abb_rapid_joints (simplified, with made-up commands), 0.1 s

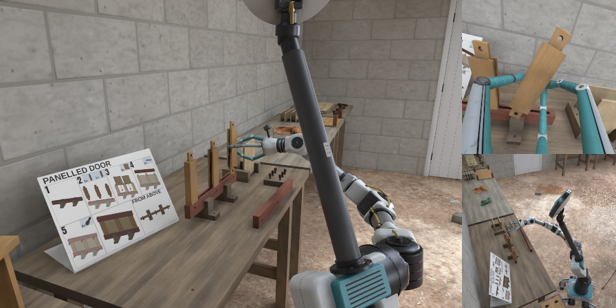R joints 109 47 -52 71 -80 41 -95, 959 -189 1046, 81 57 -16, 50 -80 -33, 36, tips 0 -38 198, 6 16 195, -6 16 195. Torso joints 56. Base. Camera -296 533 1439, 84 -47 -28, -49 -87 0
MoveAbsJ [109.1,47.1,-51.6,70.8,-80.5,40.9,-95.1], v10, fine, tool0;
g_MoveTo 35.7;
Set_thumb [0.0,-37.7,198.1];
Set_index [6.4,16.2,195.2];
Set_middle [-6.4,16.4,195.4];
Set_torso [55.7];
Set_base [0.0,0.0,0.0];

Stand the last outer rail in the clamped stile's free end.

MoveAbsJ [103.6,41.9,-44.8,62.3,-73.2,38.4,-121.6], v400, fine, tool0;
g_MoveTo 20.3;
Set_thumb [0.0,9.3,182.1];
Set_index [2.3,-20.0,186.0];
Set_middle [-5.3,-19.7,187.3];
Set_base [0.0,-0.1,0.0];
